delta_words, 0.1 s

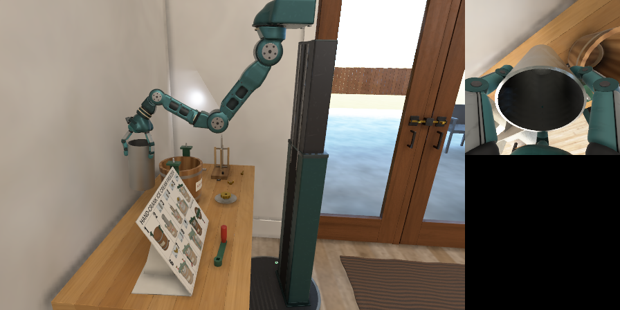R -383 391 1135, -5 100 -1, 93 5 37, 102, tips 0 -62 153, 51 29 153, -50 29 153. Base. Camera 710, 0 33 94, 100 -1 0

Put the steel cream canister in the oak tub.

R right 5 up 53 away 47 cw 1 tipleft 1 close 15t500525498i465480492m535480492 B500500500
